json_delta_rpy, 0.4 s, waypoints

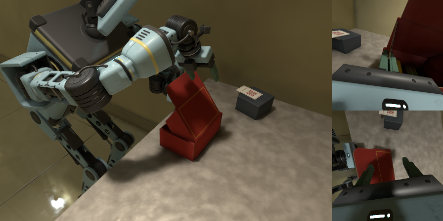R 596 33 266, 24 41 -88, 97 -6 24, 80. L 561 103 110, 100 -8 -5, -8 -100 3, 2. Base. Camera 873 -723 727, -39 69 -61, 87 49 0

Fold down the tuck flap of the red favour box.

{"right": {"position": {"x": -24.1, "y": 0.8, "z": -45.8}, "rotation": {"roll": 0.9, "pitch": 8.7, "yaw": 0.0}}, "left": {"position": {"x": 1.3, "y": 1.4, "z": -3.5}, "rotation": {"roll": 0.2, "pitch": 1.0, "yaw": 0.7}, "grip": 0.00}, "base": {"forward": 0.2, "left": 0.1, "turn_left": 0.0}}
